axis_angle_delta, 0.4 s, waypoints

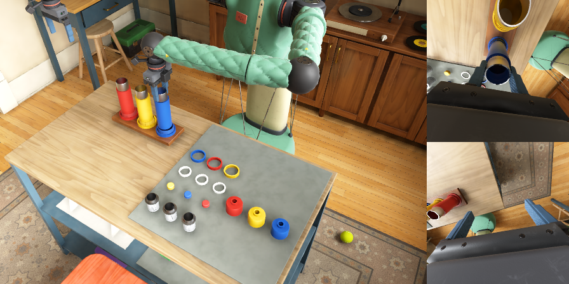R 781 -496 328, 0 0 -100, 0 -100 0, 110. L 733 -14 212, 0 0 -100, -100 -9 0, 47. Base. Camera 1510 827 1080, -56 -43 -71, -60 80 -1

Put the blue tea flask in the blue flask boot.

right position: 0.0 0.0 0.0; rotation: -0.68 0.74 0.00 0.1
left position: -0.1 0.0 -1.9; rotation: 0.95 -0.29 0.05 0.4; gripper: 3.6
base: 0.0 0.0 0.0
